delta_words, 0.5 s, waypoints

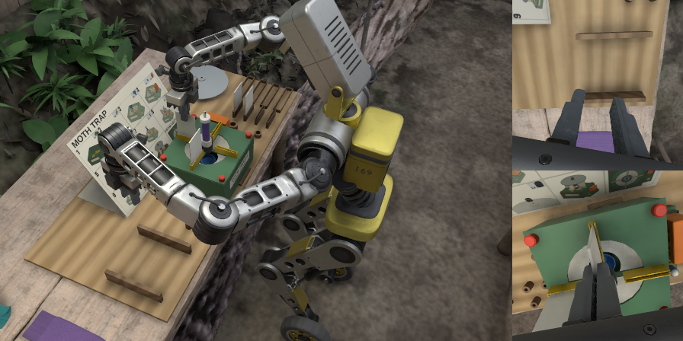R -185 1045 1104, 0 100 0, 39 0 92, 2. L -288 1005 761, 0 100 0, 79 0 -62, 29. Base. Camera 1289, 2 76 65, 100 -3 0

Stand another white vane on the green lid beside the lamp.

R right 0 open 12 B500500500
